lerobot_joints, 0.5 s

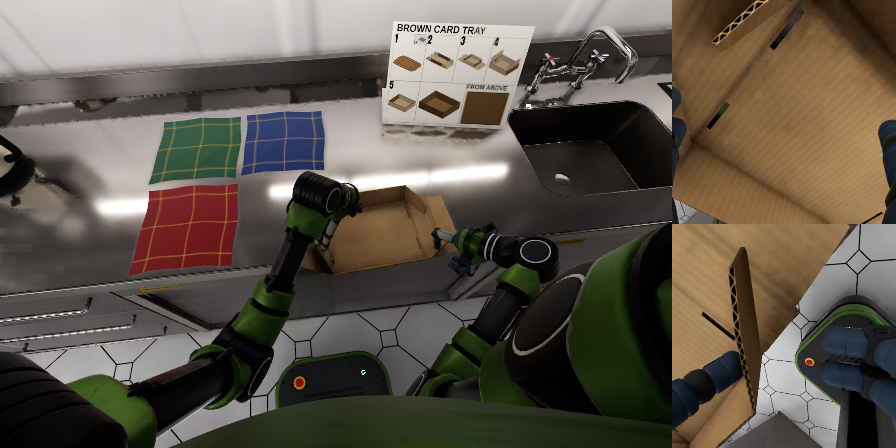R joints 49 -15 121 61 -99 104, 369 -338 30, 25 23 -94, -70 -63 -34, 44, tips 0 -31 130, 12 30 131, -12 29 130. L joints -35 11 106 11 -79 164, 476 -80 64, 0 0 -100, 61 -79 0, 126, tips 0 75 146, 12 -74 147, -12 -74 147. Torso joints 685. Base. Camera 97 -11 773, 48 -7 -88, -15 -99 0
{"right_j1.pos": 49.4, "right_j2.pos": -14.7, "right_j3.pos": 121.3, "right_j4.pos": 61.3, "right_j5.pos": -99.5, "right_j6.pos": 104.0, "right_grip.pos": 35, "right_thumb_x.pos": 0.0, "right_thumb_y.pos": -31.2, "right_thumb_z.pos": 129.6, "right_index_x.pos": 11.5, "right_index_y.pos": 29.7, "right_index_z.pos": 130.7, "right_middle_x.pos": -11.5, "right_middle_y.pos": 29.5, "right_middle_z.pos": 130.2, "left_j1.pos": -34.8, "left_j2.pos": 10.6, "left_j3.pos": 106.4, "left_j4.pos": 11.4, "left_j5.pos": -78.6, "left_j6.pos": 164.1, "left_grip.pos": 100, "left_thumb_x.pos": 0.0, "left_thumb_y.pos": 74.7, "left_thumb_z.pos": 145.8, "left_index_x.pos": 11.5, "left_index_y.pos": -74.4, "left_index_z.pos": 146.5, "left_middle_x.pos": -11.5, "left_middle_y.pos": -74.2, "left_middle_z.pos": 146.8, "t1.pos": 685.4, "forward.pos": 0.0, "left.pos": 0.0, "turn_left.pos": 0.0}

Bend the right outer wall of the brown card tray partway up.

{"right_j1.pos": 49.3, "right_j2.pos": -14.7, "right_j3.pos": 121.3, "right_j4.pos": 61.3, "right_j5.pos": -99.4, "right_j6.pos": 104.1, "right_grip.pos": 35, "right_thumb_x.pos": 0.0, "right_thumb_y.pos": -30.7, "right_thumb_z.pos": 129.9, "right_index_x.pos": 11.5, "right_index_y.pos": 30.0, "right_index_z.pos": 130.8, "right_middle_x.pos": -11.5, "right_middle_y.pos": 29.2, "right_middle_z.pos": 129.8, "left_j1.pos": -34.9, "left_j2.pos": 8.7, "left_j3.pos": 101.4, "left_j4.pos": 11.8, "left_j5.pos": -71.8, "left_j6.pos": 162.7, "left_grip.pos": 100, "left_thumb_x.pos": 0.0, "left_thumb_y.pos": 74.8, "left_thumb_z.pos": 146.0, "left_index_x.pos": 11.5, "left_index_y.pos": -74.9, "left_index_z.pos": 146.2, "left_middle_x.pos": -11.5, "left_middle_y.pos": -74.5, "left_middle_z.pos": 146.6, "t1.pos": 685.4, "forward.pos": 0.0, "left.pos": 0.0, "turn_left.pos": 0.0}
